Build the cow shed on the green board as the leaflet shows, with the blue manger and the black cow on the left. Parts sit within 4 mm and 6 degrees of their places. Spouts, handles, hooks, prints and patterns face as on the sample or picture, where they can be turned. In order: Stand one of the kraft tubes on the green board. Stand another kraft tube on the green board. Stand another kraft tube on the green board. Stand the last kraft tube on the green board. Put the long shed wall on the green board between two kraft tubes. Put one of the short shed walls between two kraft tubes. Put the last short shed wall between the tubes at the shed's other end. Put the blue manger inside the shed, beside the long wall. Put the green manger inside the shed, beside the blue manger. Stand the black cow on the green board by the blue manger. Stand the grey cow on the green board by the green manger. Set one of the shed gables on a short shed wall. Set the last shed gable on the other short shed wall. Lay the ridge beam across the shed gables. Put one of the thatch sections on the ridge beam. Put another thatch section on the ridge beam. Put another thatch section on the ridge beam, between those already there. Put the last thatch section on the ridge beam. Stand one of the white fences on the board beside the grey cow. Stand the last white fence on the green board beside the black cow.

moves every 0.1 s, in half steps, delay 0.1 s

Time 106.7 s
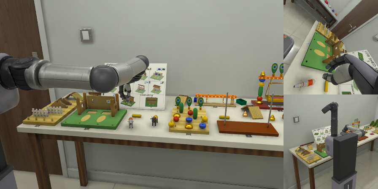C519 R479591512500600500426500567012t512527605i520551605m505552605r492534556e468546432

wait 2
B500498501
B500494502
B501487505
B501479508
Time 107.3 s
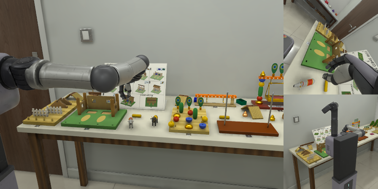C519 R480591513501600500426500567012t512527605i520551605m505552605r492534556e470546432

B501472511
B502465513
B503459515
B503454518
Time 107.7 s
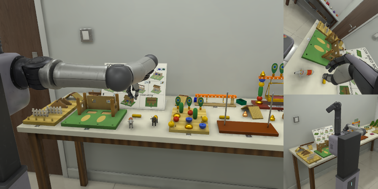C519 R492591515500600500423500564012t512527605i520551605m505552605r492534556e485546434

B503449520
B503443522
B504439523
B504435525
